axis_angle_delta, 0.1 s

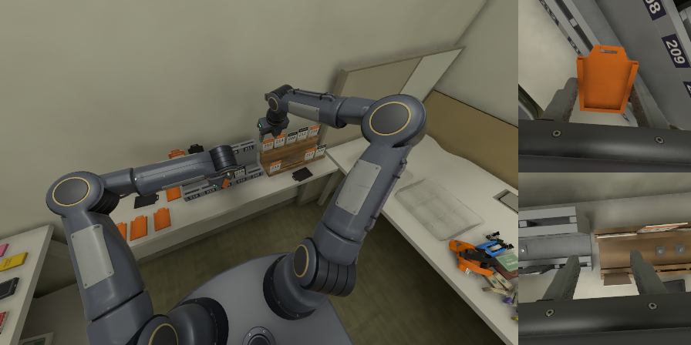R 569 -294 198, 34 1 -94, 2 -100 0, 57. L 496 -44 131, 47 10 -87, 72 -61 32, 60. Base. Camera 44 -30 685, 58 -24 -78, -39 -92 0

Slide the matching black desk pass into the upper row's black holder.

right position: 0.7 -3.6 0.7; rotation: -0.78 -0.12 -0.62 0.1
left position: 0.8 -1.9 1.5; rotation: 0.57 -0.57 -0.59 9.3; gripper: 5.4
